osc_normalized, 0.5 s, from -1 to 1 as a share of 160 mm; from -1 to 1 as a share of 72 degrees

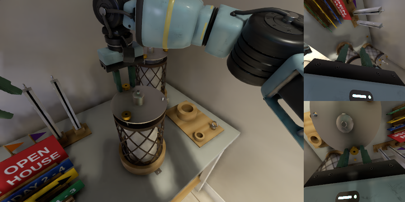R 570 -21 1089, -1 0 -100, -39 92 0, 34. L 434 196 1178, 49 -7 -87, 84 -25 49, 36. Base. Head -12 41. Camera 180 -18 1356, 74 -16 -66, -21 -98 0

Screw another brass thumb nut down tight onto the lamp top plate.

[0.002, -0.001, -0.002, 0.001, 0.000, -0.424, 0.75, 0.000, 0.000, 0.000, 0.000, 0.000, 0.000, 0.34, 0.000, 0.000, 0.000, 0.000, 0.000]
